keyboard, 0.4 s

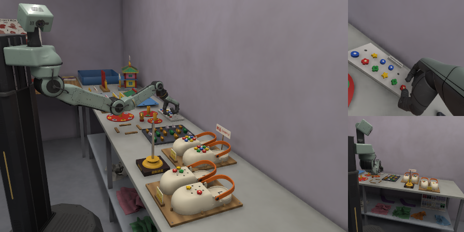R 2 636 1856, 0 100 0, 90 0 43, 13, tips 22 34 129, 24 79 131, 8 52 89, -13 49 80. Base. Camera 667, 1 33 95, 100 -4 0

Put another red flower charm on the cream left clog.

> f13 e1
